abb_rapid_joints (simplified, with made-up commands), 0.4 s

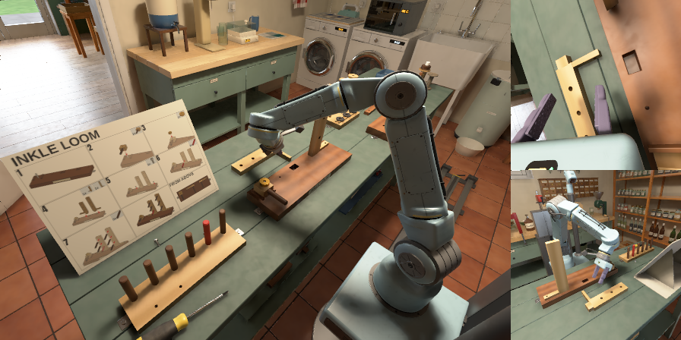R joints 16 30 40 100 -85 91 -57, 565 -11 82, 12 -59 -80, -95 15 -26, 63. Torso joints 344. Camera 140 576 601, 51 -57 -65, -72 -70 5
MoveAbsJ [16.5,29.7,40.4,99.9,-84.9,91.4,-57.2], v10, fine, tool0;
g_MoveTo 63.0;
Set_torso [343.9];

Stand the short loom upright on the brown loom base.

MoveAbsJ [6.2,40.2,30.3,84.1,-91.8,104.7,-83.2], v200, fine, tool0;
g_MoveTo 64.7;
